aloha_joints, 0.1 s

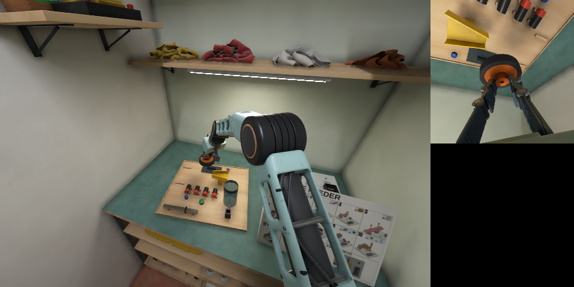R joints -32 46 1 75 13 28 157, 636 436 209, 36 39 -85, -72 69 1, 27. Torso joints 401. Base. Camera 3 165 755, 78 28 -56, 33 -94 0
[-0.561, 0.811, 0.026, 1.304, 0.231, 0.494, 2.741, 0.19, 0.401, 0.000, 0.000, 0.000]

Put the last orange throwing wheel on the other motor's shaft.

[-0.500, 0.749, 0.038, 1.310, 0.193, 0.550, 2.766, 0.00, 0.401, 0.000, 0.000, 0.000]
